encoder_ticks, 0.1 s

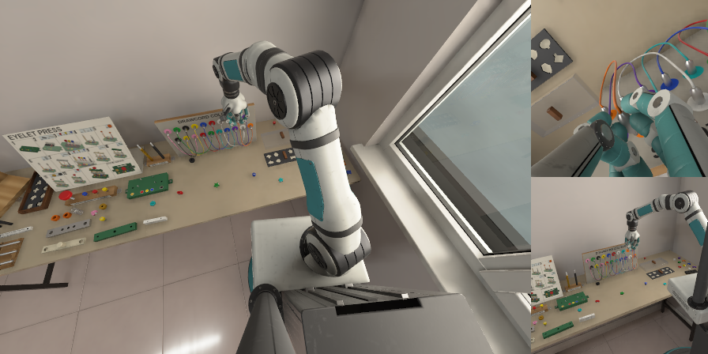R joints -25 34 83 -3 60 14, 632 258 250, 8 -2 -100, 97 23 7, 26, tips 0 28 100, 15 -5 147, 11 14 147, -10 13 146, -15 -5 147. Torso joints 709. Base. Camera 8 183 837, 48 -4 -88, -8 -100 0
1761,2434,2987,2013,2727,2204,26,0,28,100,15,-5,147,11,14,147,-10,13,146,-15,-5,147,709,0,0,2048

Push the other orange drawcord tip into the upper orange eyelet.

1773,2433,2930,2027,2773,2202,11,0,28,101,16,-5,147,-3,13,142,3,11,141,-16,-5,147,709,0,0,2048
